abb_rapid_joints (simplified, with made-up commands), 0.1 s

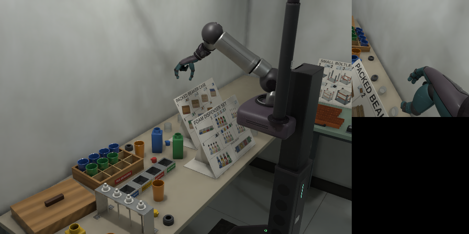R joints -25 55 -65 94 -79 -75 78, 619 -39 323, 9 12 -99, 82 55 14, 56, tips 15 11 124, 24 82 125, 7 82 125, -10 40 66, -22 39 59. Torso joints 879. Base. Camera -648 1510 1026, 59 -69 -43, -76 -65 0
MoveAbsJ [-24.6,55.0,-65.0,93.5,-79.2,-74.9,77.5], v10, fine, tool0;
g_MoveTo 55.9;
Set_thumb [14.9,11.1,124.3];
Set_index [23.6,81.8,125.2];
Set_middle [6.7,82.1,125.5];
Set_ring [-10.0,40.4,65.9];
Set_little [-21.5,39.3,59.5];
Set_torso [879.5];
Set_base [0.0,0.0,0.0];

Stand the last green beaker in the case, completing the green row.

MoveAbsJ [-14.6,57.2,-64.0,88.7,-78.8,-79.0,74.6], v400, fine, tool0;
g_MoveTo 56.0;
Set_thumb [14.8,11.1,124.3];
Set_index [23.6,81.6,125.2];
Set_middle [6.6,82.3,125.5];
Set_ring [-10.1,40.8,65.4];
Set_little [-21.4,39.6,59.0];
Set_base [0.0,0.2,0.0];
